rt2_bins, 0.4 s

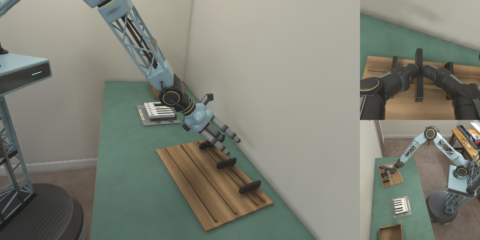R 928 162 107, 64 33 -69, 59 -79 17, 3, tips 0 -14 175, 30 97 176, 0 12 178, -30 94 176. Base. Camera 879 -593 555, -12 87 -47, 98 18 10

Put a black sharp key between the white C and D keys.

0 80 180 138 130 129 121 255 128 128 128 128 128 128 128 128 128 128 128 128 128 128 128
